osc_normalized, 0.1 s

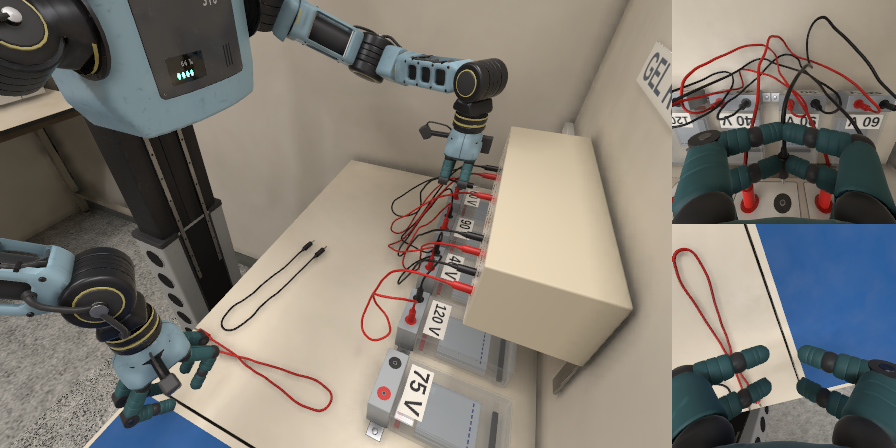R 281 -343 86, 14 0 -99, -30 -95 -4, 23, tips 19 -20 109, 19 20 109, -19 20 109, -19 -20 109. L 539 220 186, -1 0 -100, -1 100 0, 0, tips 19 4 106, 19 -5 107, -19 -9 107, -19 9 107. Base. Camera 591 -441 580, -36 69 -63, 89 45 -2

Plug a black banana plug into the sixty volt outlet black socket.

[0.000, 0.000, 0.000, 0.000, 0.000, 0.000, 0.58, 0.000, 0.000, 0.000, 0.000, 0.000, 0.000, 0.000, 0.000, 0.000, 0.000, 0.000, 0.000, 0.053, 0.004, 0.015, 0.000, 0.000, 0.000, 1.00, 0.000, 0.000, 0.000, 0.000, 0.000, 0.000, 0.000, 0.000, 0.000, 0.000, 0.000, 0.000, 0.000, 0.000, 0.000]
